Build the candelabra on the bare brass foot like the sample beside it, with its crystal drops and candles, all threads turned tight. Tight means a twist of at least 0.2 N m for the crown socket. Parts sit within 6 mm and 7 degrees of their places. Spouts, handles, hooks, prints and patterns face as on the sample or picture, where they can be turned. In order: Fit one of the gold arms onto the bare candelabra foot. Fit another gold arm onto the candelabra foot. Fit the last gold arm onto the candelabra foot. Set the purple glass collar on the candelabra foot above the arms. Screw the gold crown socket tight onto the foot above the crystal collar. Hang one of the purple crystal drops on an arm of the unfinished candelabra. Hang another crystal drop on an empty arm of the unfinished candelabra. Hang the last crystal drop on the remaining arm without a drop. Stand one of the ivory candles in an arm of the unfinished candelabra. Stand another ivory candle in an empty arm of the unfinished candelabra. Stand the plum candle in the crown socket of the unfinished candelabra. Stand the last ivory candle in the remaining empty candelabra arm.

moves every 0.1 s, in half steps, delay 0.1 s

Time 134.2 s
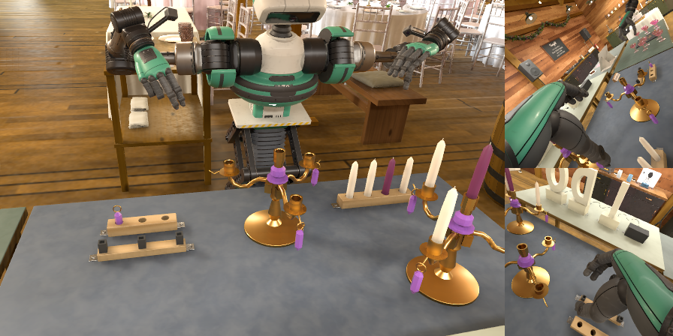C529 R456588488537593505528494404044t515517624i524576625m506577625r490540566l479539560e402587576 L610581533463586466563551559096t515512623i521394624m504394625r487393622l472396602e651590636

R428600481500560496500
R432610483498556495500
R435612482498554495500
R435614482501554494500e504502534
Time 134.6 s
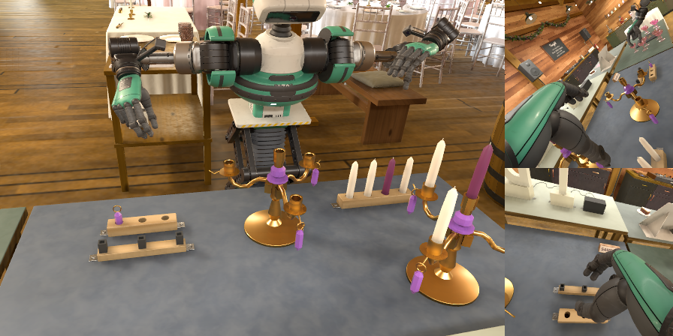C529 R440608483539591490484496401044t515517624i524576625m506577625r490540566l479539560e401590590 L610581533463586466563551559096t515512623i521394624m504394625r487393622l472396602e651590636

R435614482501556494500e503504520
R435616482500556496500
R441610483500552496500
R447596484500546496500
